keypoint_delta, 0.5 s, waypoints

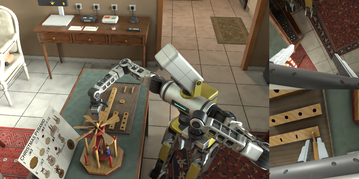R -257 1222 1317, 7 100 -1, -15 0 -99, 19. L 241 946 778, 0 100 0, 69 0 -72, 110. Base. Camera 2097, -1 60 80, 100 2 0

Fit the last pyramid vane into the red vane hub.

R502524500500500500500500500 L500500500499500499499500499 B500500500
